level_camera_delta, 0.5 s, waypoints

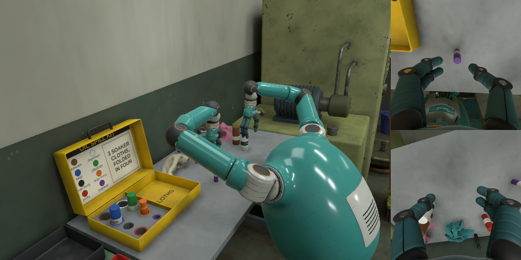R 250 610 1475, 0 100 0, -67 0 -74, 79, tips 0 -49 146, 12 47 147, -12 47 147. L 49 653 1307, 0 100 0, 53 0 85, 49, tips 0 33 145, 12 -33 146, -12 -33 147. Base. Camera 1643, -2 37 93, 100 6 0

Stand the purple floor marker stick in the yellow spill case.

R500500500500500500501t500499500i500501500m500501500 L506522503500500500489t500495500i500504500m500504500
